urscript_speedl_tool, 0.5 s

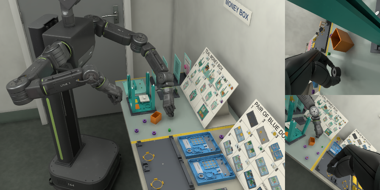R -138 835 1126, 0 100 0, 98 0 20, 0, tips 11 34 104, 16 42 105, 5 37 57, -8 35 50, -18 34 46. L 141 1064 1325, 40 91 -13, 31 0 95, 13, tips 13 -22 104, 13 -57 105, 5 -37 54, -8 -34 49, -18 -34 44. Base. Camera 1092, -1 58 82, 100 2 0

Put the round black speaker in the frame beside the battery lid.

speedl(in_tool([0.000, 0.000, 0.000, 0.00, 0.00, 0.00]), a=5) # right
rq_move(255) # right
set_thumb([0.000, 0.000, 0.000]) # right
set_index([0.000, 0.000, 0.000]) # right
set_middle([0.000, 0.000, 0.000]) # right
set_ring([0.000, 0.000, 0.000]) # right
set_little([0.000, 0.000, 0.000]) # right
speedl(in_tool([-0.020, 0.021, -0.199, 0.19, -0.01, 0.42]), a=5) # left
rq_move(255) # left
set_thumb([0.000, 0.000, 0.000]) # left
set_index([0.000, 0.000, 0.000]) # left
set_middle([0.000, 0.000, 0.000]) # left
set_ring([0.000, 0.000, 0.000]) # left
set_little([-0.001, -0.003, -0.004]) # left
set_base([0.000, 0.000, 0.000])
